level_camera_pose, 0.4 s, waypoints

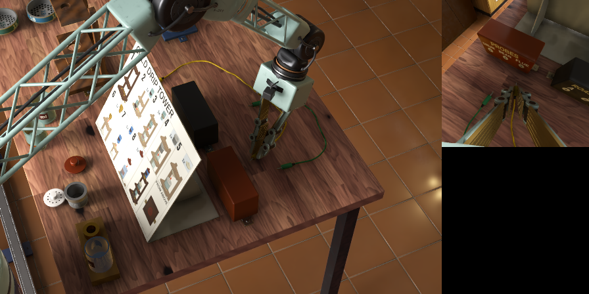R 94 1542 1196, -27 92 -27, -71 0 70, 11. Camera 1578, 0 79 61, 100 1 0
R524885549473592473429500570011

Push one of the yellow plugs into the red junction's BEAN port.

R526879540469592477440500580000
